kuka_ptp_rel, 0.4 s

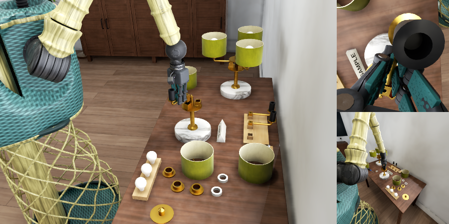R joints 144 -2 -10 130 25 -15 129, 555 -291 236, 1 -2 -100, -34 94 -2, 9. Torso joints 689. Base. Camera 0 -1370 937, 35 77 -53, 89 -46 -7

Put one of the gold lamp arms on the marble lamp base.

PTP_REL {A1 -0.62, A2 0.30, A3 0.10, A4 -0.09, A5 0.11, A6 0.58, A7 -0.18}
GRIP(0.0)
